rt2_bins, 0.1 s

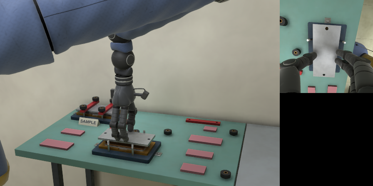R 628 -7 873, 0 0 -100, -88 -47 -1, 57, tips 0 -41 177, 15 38 178, -15 38 178. Base. Camera -56 -875 1376, 62 72 -31, 75 -66 -2

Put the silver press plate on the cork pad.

0 128 128 127 128 128 128 185 128 128 128 128 128 128 128 128 128 128 128 128
